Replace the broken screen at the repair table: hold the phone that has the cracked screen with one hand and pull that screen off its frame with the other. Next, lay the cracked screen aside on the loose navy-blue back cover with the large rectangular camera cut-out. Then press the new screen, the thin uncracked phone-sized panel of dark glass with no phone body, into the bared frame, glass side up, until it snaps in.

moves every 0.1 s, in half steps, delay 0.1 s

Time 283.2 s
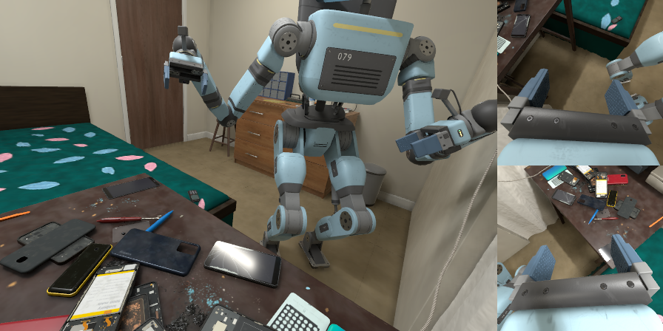C523 R456516421521558422406491467094e479555525 L607537390419557515529517594094e681559463

hold
R504506492502500504500
R512514478504498510500
R523524460506496518500
R533534443508494526497
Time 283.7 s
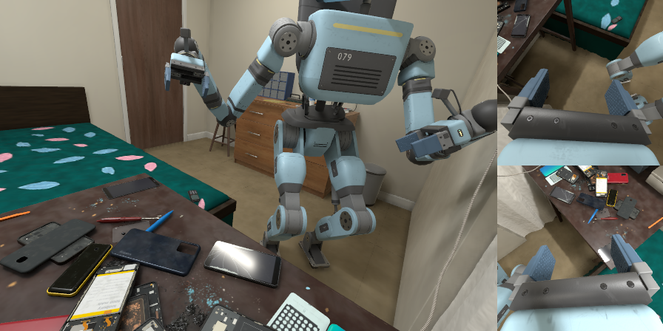C523 R459519416518562424407484466094e477554523 L607537390419557515529518594094e681559463

R539540431511492532500
R543544425513490534500
R545546421515490534500
R545548421515490534497
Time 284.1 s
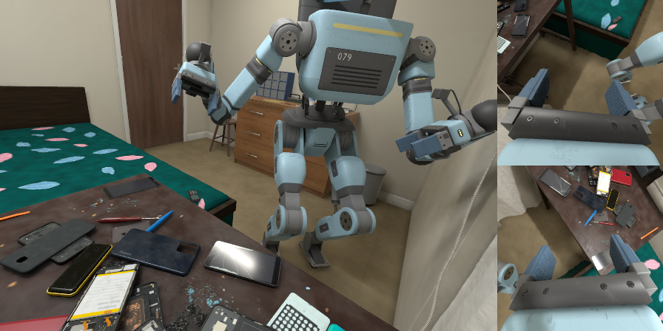C523 R467528402508571430415468458091e472552518 L607537390419557515529518594094e681559463

R545548423515488534500
R545548423517486534500e455470425
R545548421521486530500e458470411
R545550423522486526500e472476402
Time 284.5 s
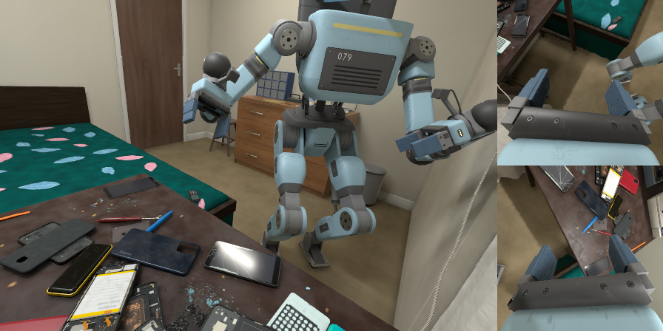C523 R477538384494579439430453446088e463547503 L607537390419557514529518594094e681559463

R547550425522484522500e488482400
R547550425524482518497e502488398
R545552425526482514500e518494396
R547556425528480510500e530498397
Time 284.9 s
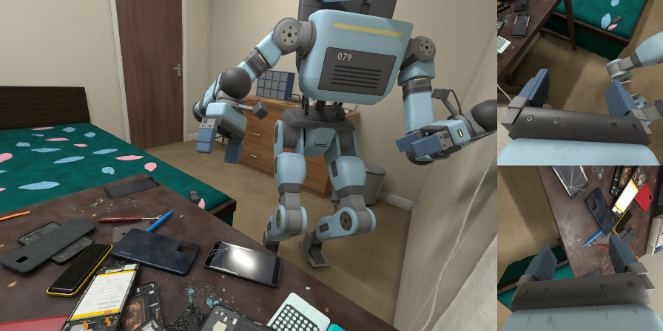C523 R489551366487588455447455428085e461542475 L607537390419557515529518594094e681559463

R547556427530480503500
R547556429532480499500
R549558429534478495500
R551558429534476493500
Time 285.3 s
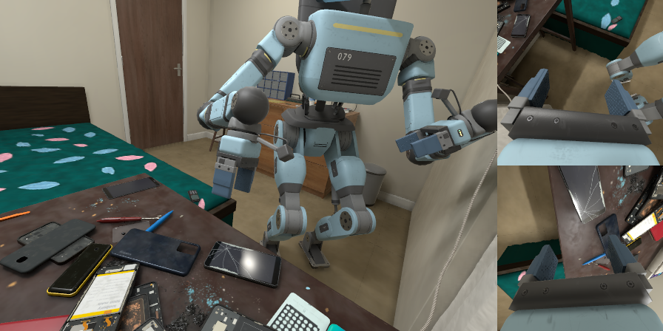C523 R500564350491597476461475411085e473542453 L607537390419557514529518594094e681559463

R547554435530478491500
R541548441528482492500
R533538453522486492500
R523526468514490494500
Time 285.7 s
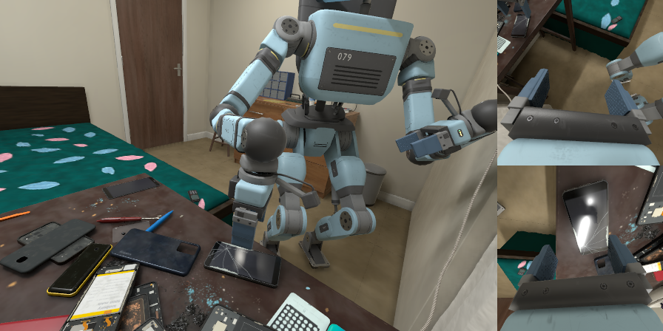C523 R509575337498600497473496404085e486539436 L607537390419557515529517594094e681559463

R512514484508494496500
hold
hold
R500500500
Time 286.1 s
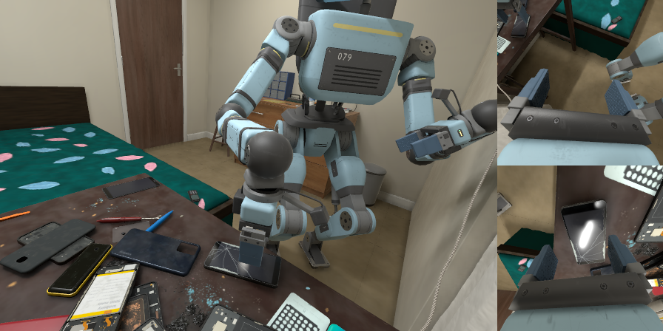C523 R510577335500600500476500403085e489538432 L607537390419557515529518594094e681559463

hold
R494506498
R486514496
R476524494
R470532493
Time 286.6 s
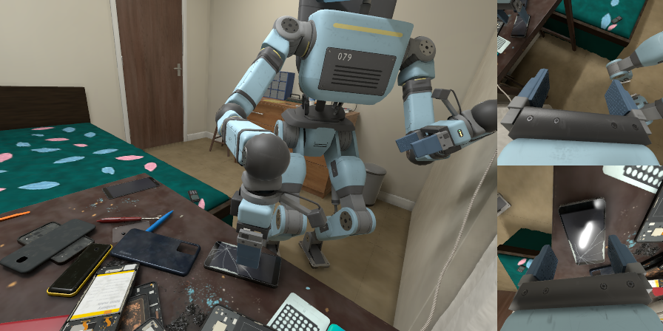C523 R508579334500600500476500403085e489538432 L607537390419557515529517594094e681559463

R474536492
R484536494
R494528498
R500520500
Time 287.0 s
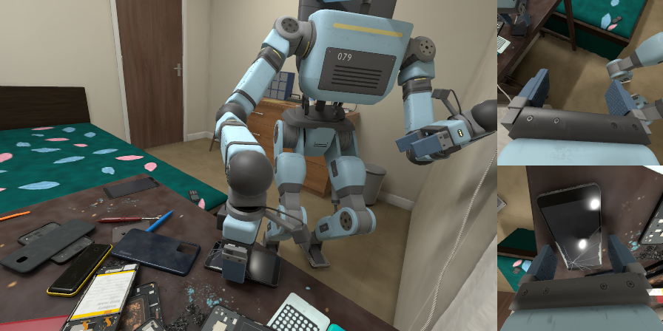C523 R504586333500600500476500403085e490538432 L607537390419557515529517594094e681559463

hold
R500506502
hold
hold
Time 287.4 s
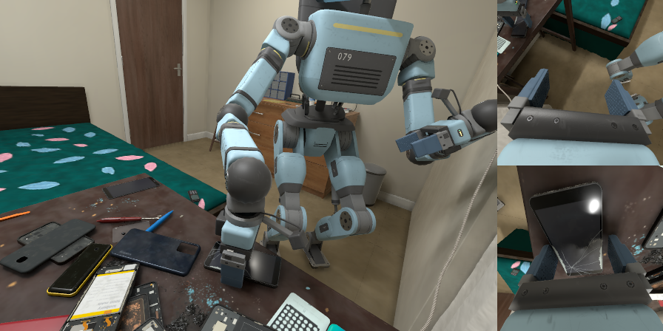C523 R503588333500600500476500403085e490539432 L607537390419557515529518594094e681559463

R500502500500500500496
R500500500e494496498
hold
R500500500500500500496
hold
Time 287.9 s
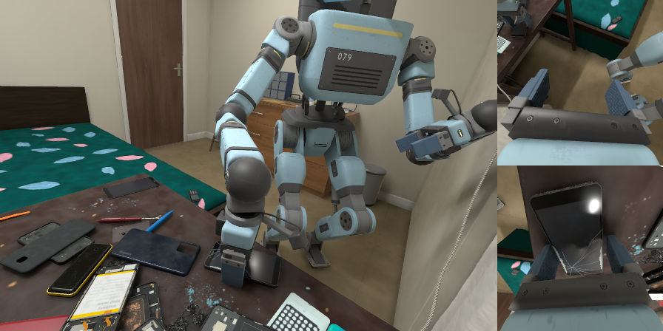C523 R503588333500600500476500403081e489538432 L607537390419557515529517594094e681559463

R500500500500500500496
hold
R500500500500500500496
hold
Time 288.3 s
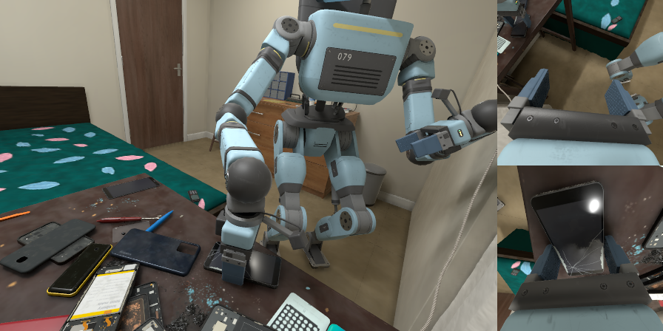C523 R503588333500600500476500403072e489538432 L607537390419557515529517594094e681559463

R500500500500500500496
hold
hold
hold
R500488500
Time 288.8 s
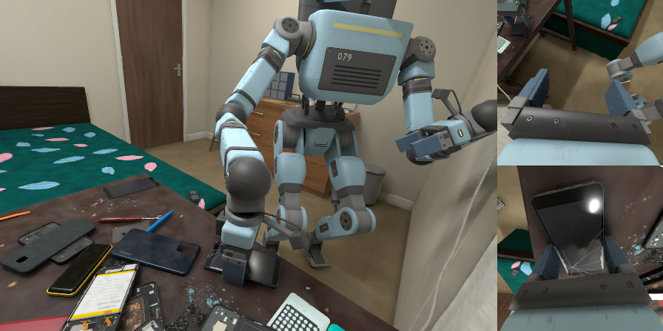C523 R503588333500600500476500403072e489538432 L607537390419557515529517594094e681559463

R500474500
R500460500
R500454500
R500460500
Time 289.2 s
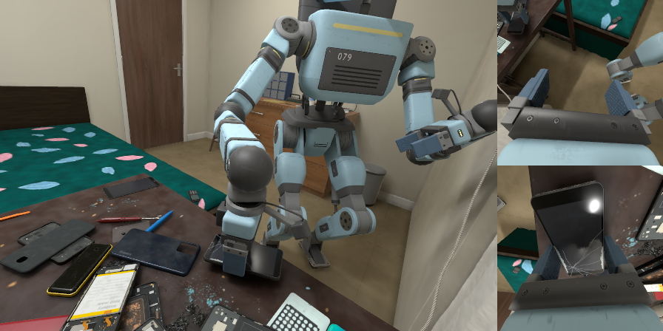C523 R503582333500600500476500403072e488538432 L607537390419557515529517594094e681559463

R500474500
R500488500
hold
hold
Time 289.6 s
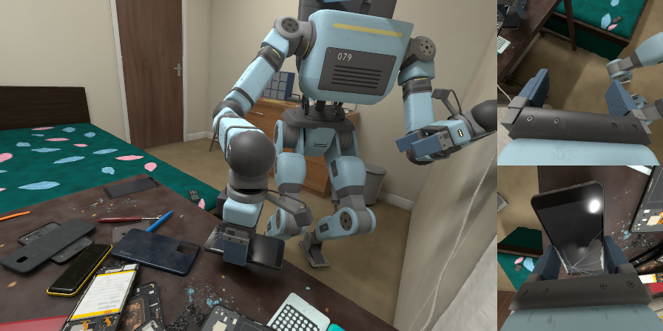C523 R503577333500600500476500403072e487536432 L607537390419557515529517594094e681559463

R500482500
R504464502500500498500
R516452516500498486500
R533448533502494474500
